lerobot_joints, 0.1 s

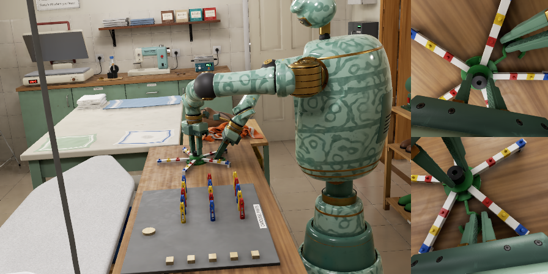R joints 89 11 -116 99 -155 63 -116, 482 40 17, 47 28 -84, 51 -86 0, 10. L joints 94 17 -110 72 119 -83 150, 546 105 47, 1 1 -100, -95 31 0, 29. Torso joints 368. Base. Camera -384 1638 598, 48 -84 -27, -87 -48 -7
{"right_j1.pos": 89.1, "right_j2.pos": 11.2, "right_j3.pos": -115.7, "right_j4.pos": 99.0, "right_j5.pos": -155.2, "right_j6.pos": 62.5, "right_j7.pos": -115.9, "right_grip.pos": 9, "left_j1.pos": 94.2, "left_j2.pos": 17.0, "left_j3.pos": -110.0, "left_j4.pos": 71.9, "left_j5.pos": 118.7, "left_j6.pos": -83.5, "left_j7.pos": 150.4, "left_grip.pos": 26, "t1.pos": 367.9, "forward.pos": 0.0, "left.pos": 0.0, "turn_left.pos": 0.0}

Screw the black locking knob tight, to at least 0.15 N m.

{"right_j1.pos": 89.1, "right_j2.pos": 11.2, "right_j3.pos": -115.7, "right_j4.pos": 98.9, "right_j5.pos": -155.1, "right_j6.pos": 62.5, "right_j7.pos": -116.0, "right_grip.pos": 9, "left_j1.pos": 93.7, "left_j2.pos": 16.6, "left_j3.pos": -109.4, "left_j4.pos": 70.9, "left_j5.pos": 118.9, "left_j6.pos": -84.4, "left_j7.pos": 143.4, "left_grip.pos": 21, "t1.pos": 367.6, "forward.pos": 0.0, "left.pos": 0.0, "turn_left.pos": 0.0}
